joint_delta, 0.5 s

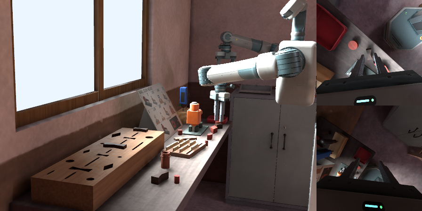R joints 100 75 -85 103 -84 104 -92, 515 -523 290, 0 0 -100, -87 -50 0, 73. L joints 78 -18 -94 74 79 -86 147, 480 -264 60, 0 0 -100, -82 58 0, 35. Torso joints 702. Base. Camera -57 2010 528, 37 -91 -17, -92 -38 2

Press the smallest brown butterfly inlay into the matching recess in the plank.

L484501489492487512494500
